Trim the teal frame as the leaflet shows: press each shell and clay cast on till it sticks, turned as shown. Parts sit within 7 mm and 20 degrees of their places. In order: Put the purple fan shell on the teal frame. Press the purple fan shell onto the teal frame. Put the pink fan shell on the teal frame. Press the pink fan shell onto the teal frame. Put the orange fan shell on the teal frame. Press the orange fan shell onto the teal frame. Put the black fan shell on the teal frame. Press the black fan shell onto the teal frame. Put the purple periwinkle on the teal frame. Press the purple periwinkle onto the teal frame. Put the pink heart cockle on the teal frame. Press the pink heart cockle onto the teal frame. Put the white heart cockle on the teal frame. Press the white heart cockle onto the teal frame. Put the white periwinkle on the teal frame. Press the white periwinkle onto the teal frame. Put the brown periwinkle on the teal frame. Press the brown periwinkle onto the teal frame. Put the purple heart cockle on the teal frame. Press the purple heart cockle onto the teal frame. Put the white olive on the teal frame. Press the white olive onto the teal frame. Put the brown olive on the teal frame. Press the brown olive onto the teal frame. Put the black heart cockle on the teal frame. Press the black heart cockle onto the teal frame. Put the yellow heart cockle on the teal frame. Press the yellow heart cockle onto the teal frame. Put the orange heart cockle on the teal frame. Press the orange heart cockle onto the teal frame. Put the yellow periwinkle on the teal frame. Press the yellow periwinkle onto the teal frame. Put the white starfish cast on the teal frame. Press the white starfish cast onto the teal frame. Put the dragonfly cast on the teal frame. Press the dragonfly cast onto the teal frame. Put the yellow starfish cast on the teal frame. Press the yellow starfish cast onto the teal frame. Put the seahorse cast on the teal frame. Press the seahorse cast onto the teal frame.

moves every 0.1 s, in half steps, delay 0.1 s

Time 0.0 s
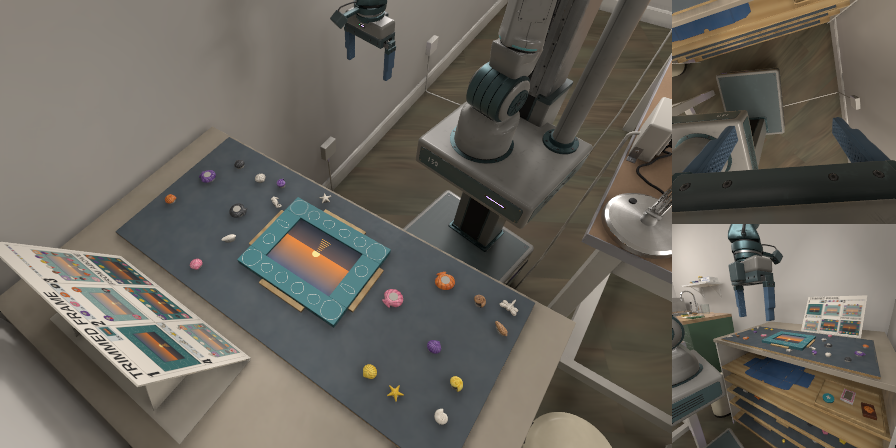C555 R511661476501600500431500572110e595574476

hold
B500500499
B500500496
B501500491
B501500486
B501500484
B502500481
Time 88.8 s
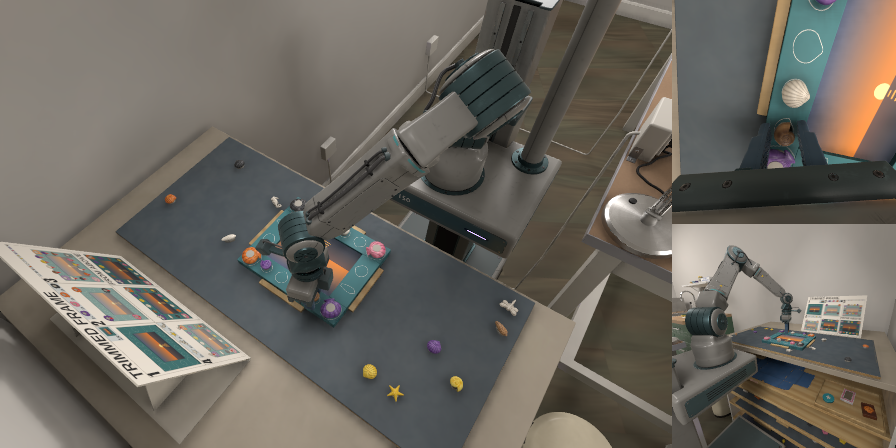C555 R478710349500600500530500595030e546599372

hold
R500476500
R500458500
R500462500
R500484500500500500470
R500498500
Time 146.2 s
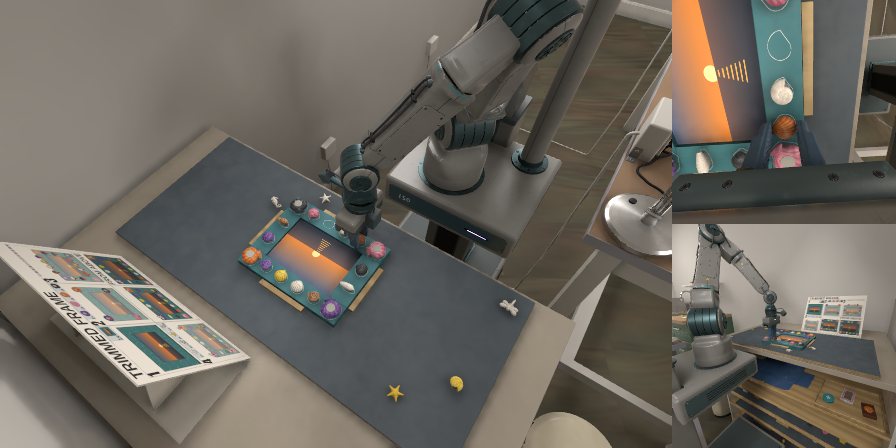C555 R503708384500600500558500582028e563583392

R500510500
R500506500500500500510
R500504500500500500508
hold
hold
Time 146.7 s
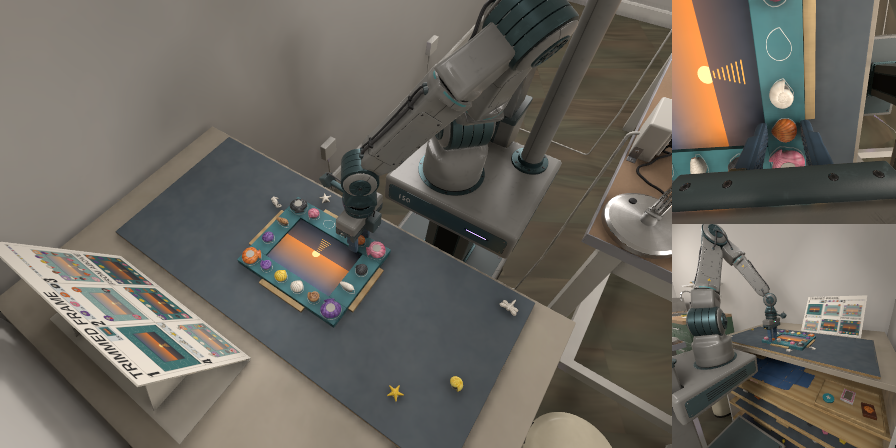C555 R504710384500600500558500582037e561584390

hold
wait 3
R500482500
R499466502
R500468500
R500486500501500498464
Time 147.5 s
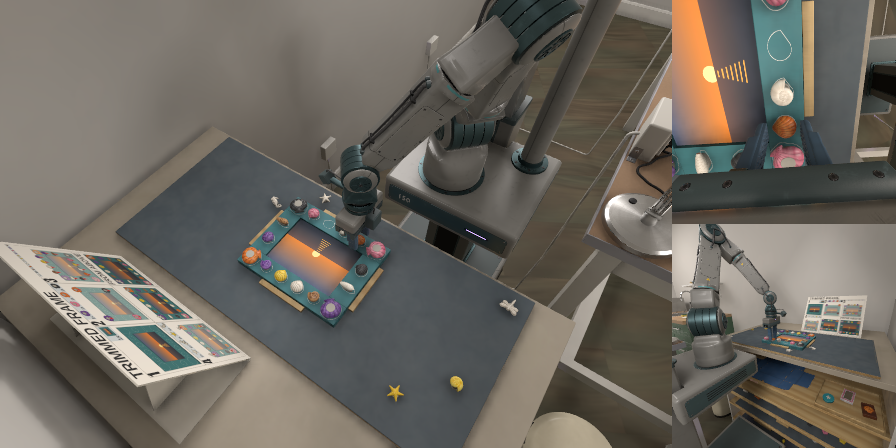C555 R503708384500600500558500582037e563583393

hold
R500504500500500500500
R502508501
R502510501
R500510500
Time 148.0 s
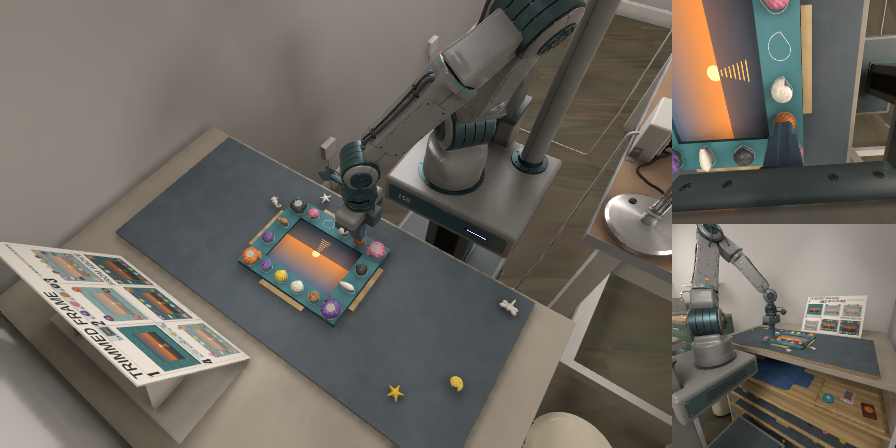C555 R503705384500600500558500582000e563582394

R500510500
hold
hold
R499490502
R501472498
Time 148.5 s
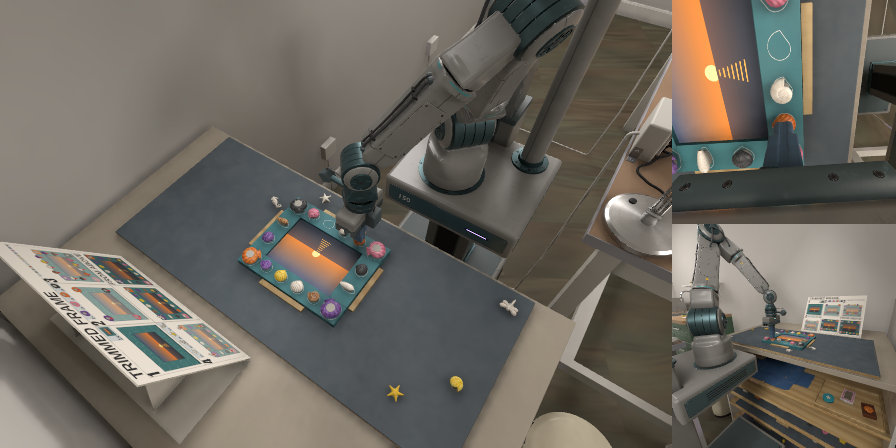C555 R504706384500600500558500582000e563583393

R506462489500492500500
R515466474500482500540
R525474453500468500540e525494516
R534482438500456500526
R543488422500444500500
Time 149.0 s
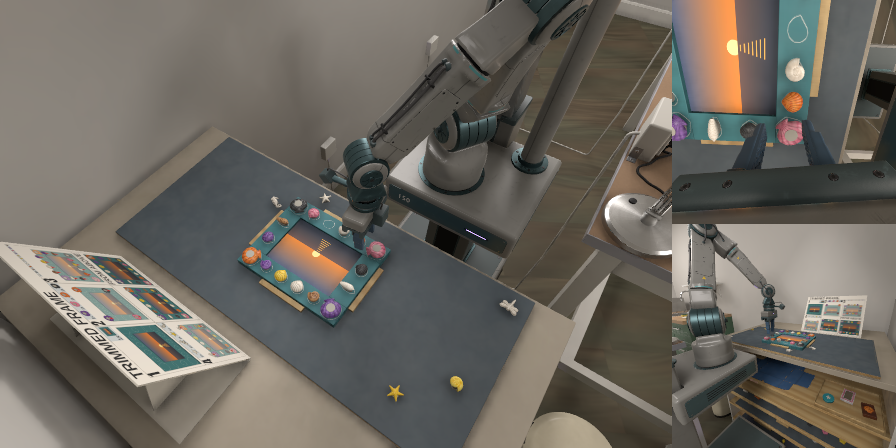C555 R507698377500600500544500590042e568580399

R547494410500436500500
R550496405500434500500
R550498405500434500500
R549500407498434499500
R549500407498434499500
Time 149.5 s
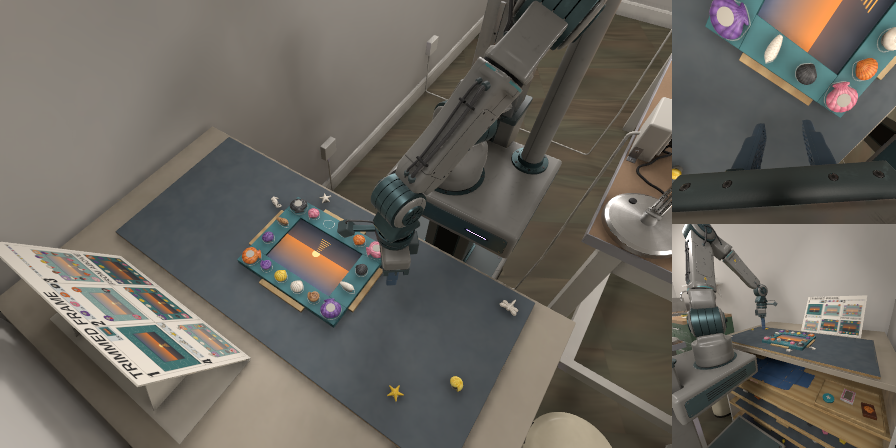C555 R519697355500600501490499599042e572581397

R549500407500434500500e515518466
R550498405499434502500e517520463
R552500404497434500500e515522464
R550498405498434499500
R549500407500434500500
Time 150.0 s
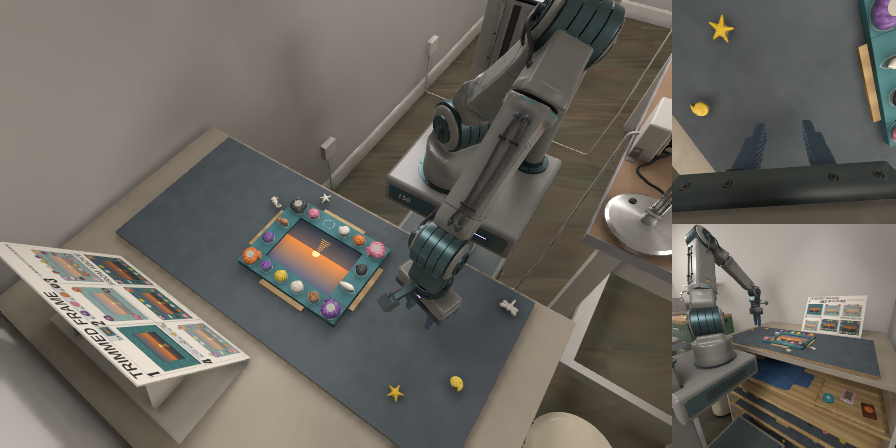C555 R532697331500600500436500577042e576586389

R549500407500436500500
R547502413498440499500
R540508423498444499500
R531518438497456500500
R523526455499470502500
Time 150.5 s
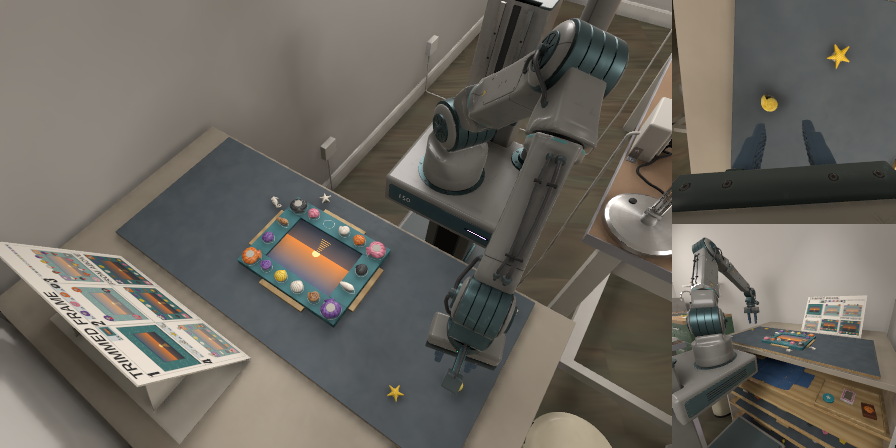C555 R544699309500600500406500533042e577593378

R512520477500484500500
hold
hold
hold
hold
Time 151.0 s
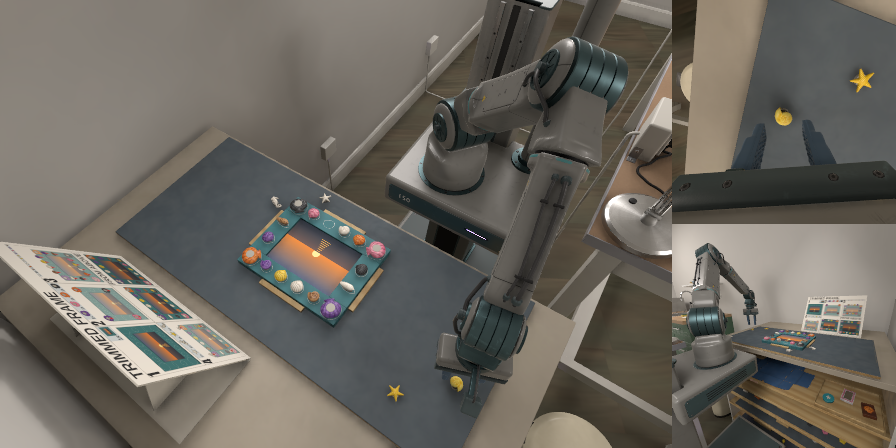C555 R546702305500600500403500524042e577597374

R500530500500498500500
R502556501497494500500
R503562500e503524475
R500540500500498500500
R500522500
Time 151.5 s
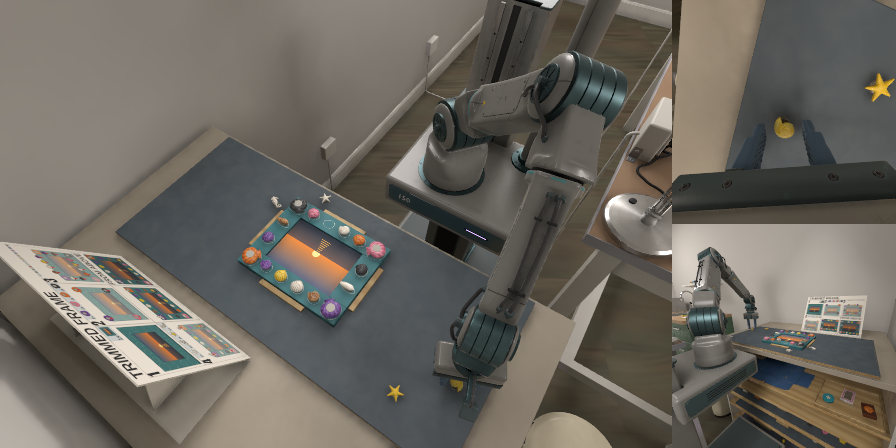C555 R547711305500600500402500521042e576600371

hold
hold
hold
R499500502500500500460
hold
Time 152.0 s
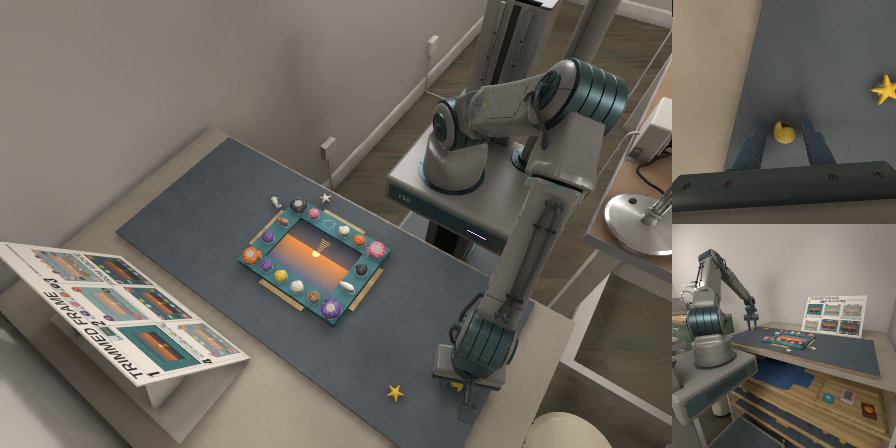C555 R547713305500600500402500521042e577601369

hold
hold
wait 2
R502480501
R500460503500502500500
R492442514500510500500
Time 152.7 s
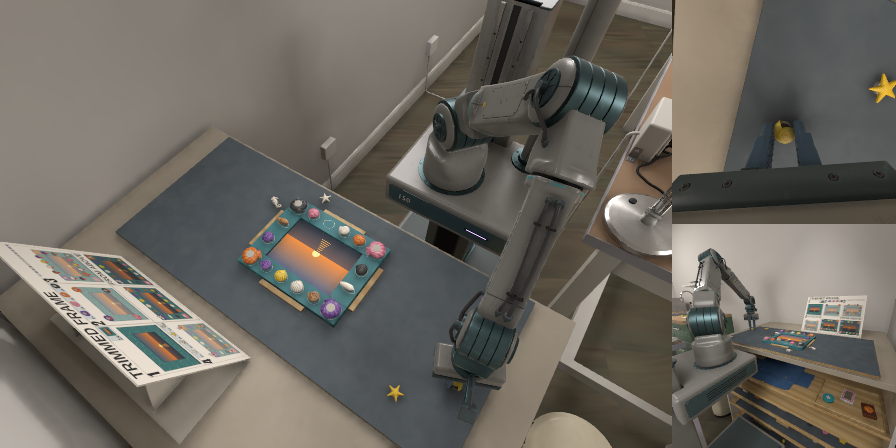C555 R547712305500600500402500521022e577601370

R481438528500520500500
R469448549500534500500
R457462565500548500500
R446478582501560498500e497466545
R441486593501566498500e496470542
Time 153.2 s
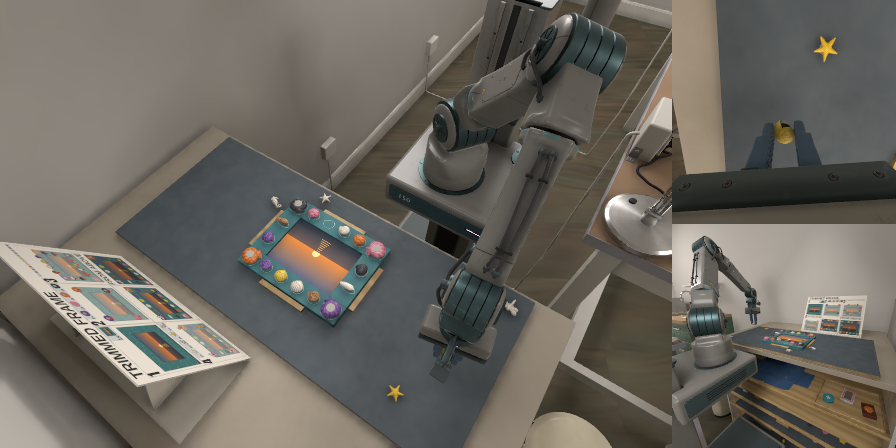C555 R540698316500600500412500547022e576592380

R436494599500570500500
R436500599500572500500
R436502599501572498500
R437502598503572500500
R437500598503570500500e489486524
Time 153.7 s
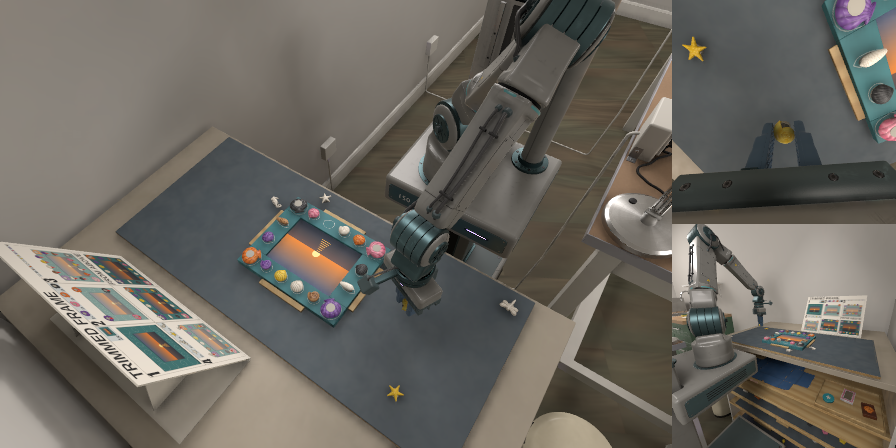C555 R523697341501600499456501590022e573585390

R437500598502570501500e488490519
R436500599500572500500e486492515
R436500599500572500500
R437502598501570498500
R437502598503570500500
